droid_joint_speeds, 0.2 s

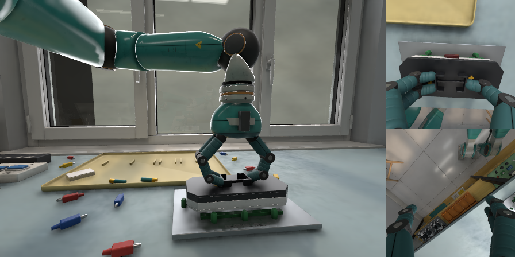R joints 137 102 -71 133 123 -100 -25, 347 -270 237, 0 0 -100, 0 100 0, 126, tips 0 -75 146, 12 74 147, -12 74 147. L joints 115 69 -81 123 -87 81 30, 434 143 50, -1 -1 -100, 63 -77 0, 47, tips 0 32 129, 12 -32 131, -12 -31 131. Torso joints 315. Base. Head 34 6. Camera 163 52 180, 82 56 -10, 56 -83 0

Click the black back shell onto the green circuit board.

[0.00, 0.00, 0.00, 0.00, 0.00, 0.00, 0.00, 0.00, 0.000, 0.000, 0.000, 0.000, 0.000, 0.000, 0.000, 0.000, 0.000, -0.02, -0.01, -0.01, 0.00, -0.03, -0.02, 0.00, 0.75, 0.000, 0.000, 0.000, 0.000, 0.000, 0.000, 0.000, 0.000, 0.000, 0.000, 0.000, 0.000, 0.00, 0.00, 0.00]
